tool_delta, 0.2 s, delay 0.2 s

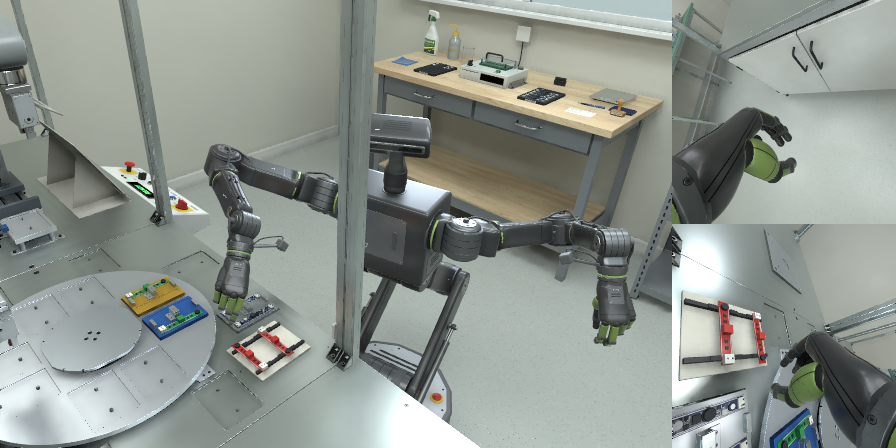R -241 877 1018, -26 96 -11, 10 -8 -99, 17, tips 15 24 124, 15 69 126, 6 43 74, -10 40 66, -21 39 60. L 641 874 965, 11 97 21, 6 -21 97, 25, tips 15 -27 124, 24 -67 125, 7 -67 126, -10 -40 66, -21 -39 59. Base. Camera 939, 1 52 86, 100 -2 0

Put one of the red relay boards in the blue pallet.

R543515490492495467500t500500500i500500500m500500499r500500500l500500500 L500500500500500500501t500500500i500499499r500500500l500500500
